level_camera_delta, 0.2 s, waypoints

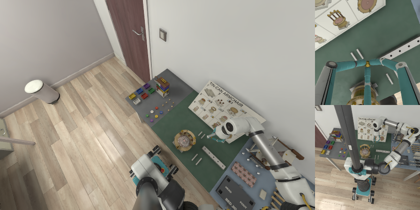R 389 843 161, 0 100 0, -32 0 -95, 10, tips 0 -11 198, 10 6 199, -10 6 199. Base. Camera 1774, -1 89 45, 100 1 0

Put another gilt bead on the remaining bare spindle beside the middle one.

R450465527500479500490t500513496i483491493m518490493 B500500500
